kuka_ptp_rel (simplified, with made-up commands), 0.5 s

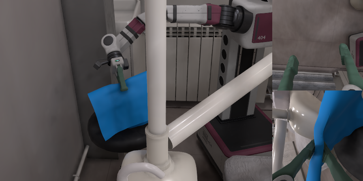R joints -66 93 53 29 63 -22, 235 -703 751, 80 6 -60, -60 2 -80, 1. L joints 31 66 74 62 -112 -7, 411 569 704, 0 0 -100, 0 -100 0, 100. Torso joints 474. Camera 1366 -892 1446, -83 18 -52, 23 97 -4

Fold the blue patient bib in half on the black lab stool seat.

R: PTP_REL {A1 9.08, A2 -16.07, A3 4.76, A4 -5.31, A5 -7.94, A6 -11.95}
R: GRIP(0.0)
L: PTP_REL {A1 0.04, A2 -0.04, A3 -0.17, A4 -0.08, A5 0.04, A6 -0.12}
